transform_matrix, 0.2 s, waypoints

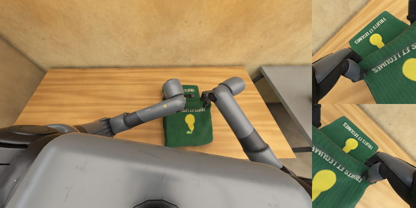R 445 -236 124, -36 -7 -93, 91 18 -37, 2, tips 14 45 123, 25 62 125, 6 65 124, -14 57 119. L 405 -31 121, -37 -7 -93, -91 -18 38, 2, tips 17 -43 121, 25 -61 125, 6 -61 126, -13 -54 122. Base. Head 9 62. Camera 114 10 691, 46 7 -88, 16 -99 0
right matrix: -0.192 0.913 -0.361 0.445 0.981 0.180 -0.066 -0.236 0.004 -0.367 -0.930 0.124; gripper: 0.002; thumb: 0.014 0.045 0.123; index: 0.025 0.062 0.125; middle: 0.006 0.065 0.124; ring: -0.014 0.057 0.119
left matrix: 0.190 -0.910 -0.369 0.405 -0.982 -0.178 -0.067 -0.031 -0.005 0.375 -0.927 0.121; gripper: 0.002; thumb: 0.017 -0.043 0.121; index: 0.025 -0.061 0.125; middle: 0.006 -0.061 0.126; ring: -0.013 -0.054 0.122
base: 0.000 0.000 0.000
head: 0.156 1.083

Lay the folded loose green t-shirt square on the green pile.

right matrix: -0.192 0.910 -0.368 0.456 0.981 0.180 -0.067 -0.234 0.005 -0.374 -0.927 0.122; gripper: 0.000; thumb: 0.023 0.082 0.100; index: 0.023 0.040 0.115; middle: 0.006 0.052 0.119; ring: -0.014 0.056 0.119
left matrix: 0.190 -0.907 -0.375 0.417 -0.982 -0.178 -0.068 -0.029 -0.005 0.381 -0.924 0.119; gripper: 0.000; thumb: 0.023 -0.074 0.104; index: 0.023 -0.036 0.114; middle: 0.006 -0.047 0.119; ring: -0.013 -0.053 0.121
